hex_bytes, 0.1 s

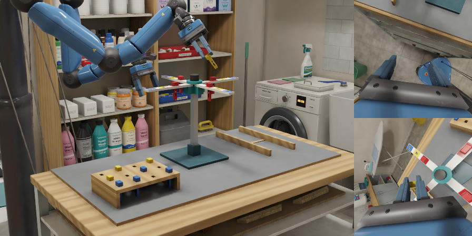R 105 209 1693, 48 72 -50, -82 57 4, 19. L -124 416 2038, 33 92 -21, -71 9 -70, 84. Base. Camera 612, 0 26 97, 100 0 0

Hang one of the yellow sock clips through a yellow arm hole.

74A7467EE7D385E5DBE7C8008008008008008001A3800800800
